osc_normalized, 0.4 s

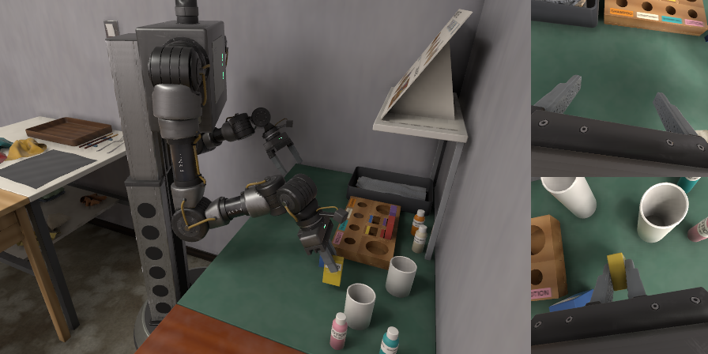R 454 -410 87, 48 -16 -86, -32 -95 0, 18. L 373 87 123, 55 -35 -75, -53 -85 0, 110. Base. Camera 287 -1082 668, -1 89 -45, 100 1 1

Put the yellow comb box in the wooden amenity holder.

[0.261, 0.149, 0.086, 0.000, -0.002, 0.280, 0.74, 0.000, 0.000, 0.000, 0.000, 0.000, 0.000, -1.00, 0.000, 0.000, 0.000]
